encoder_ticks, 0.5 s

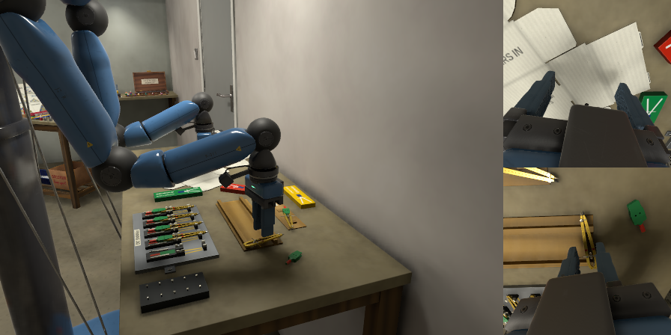R joints 0 17 91 0 -108 -21, 533 -216 49, -1 0 -100, 35 -94 0, 28. L joints 13 -2 116 0 -114 -13, 400 287 57, 0 0 -100, 0 -100 0, 94. Torso joints 686. Base. Camera 420 -941 441, 11 94 -31, 99 -13 -2
2049,2238,3080,2049,822,1812,28,2190,2021,3371,2048,752,1906,94,686,0,0,2048

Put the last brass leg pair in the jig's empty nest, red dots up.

2050,2246,3054,2050,844,1809,28,2190,2021,3371,2048,752,1906,94,686,0,0,2048
